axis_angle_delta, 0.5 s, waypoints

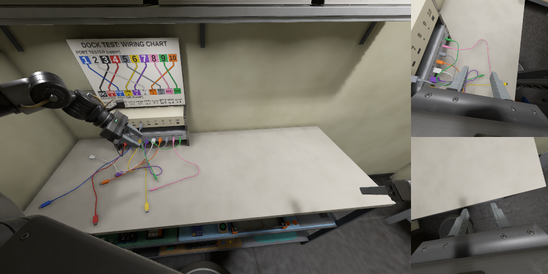R 473 -399 244, 41 14 -90, 34 -94 1, 50. L 456 409 242, 24 -54 -81, -92 -40 0, 50. Base. Camera 129 24 655, 70 21 -69, 29 -96 0

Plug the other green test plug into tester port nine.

right position: 0.0 -0.1 0.0; rotation: -0.43 -0.57 -0.70 0.2
left position: -2.1 -2.6 -5.9; rotation: 0.10 0.02 -1.00 34.6
base: 0.0 0.0 0.0
